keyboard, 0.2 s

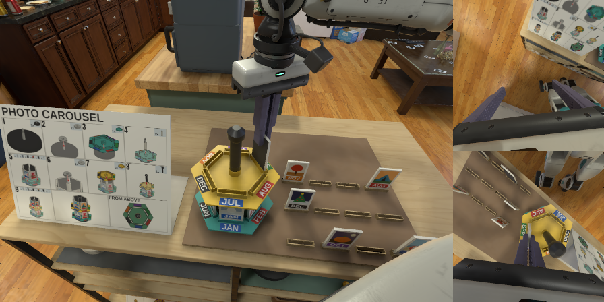R 77 311 366, 0 100 0, -92 0 -40, 5. L -472 174 58, 0 100 0, 90 0 44, 128. Base. Head -26 44. Camera 1350, 0 69 72, 100 0 0

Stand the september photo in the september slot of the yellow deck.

R> f4 x5
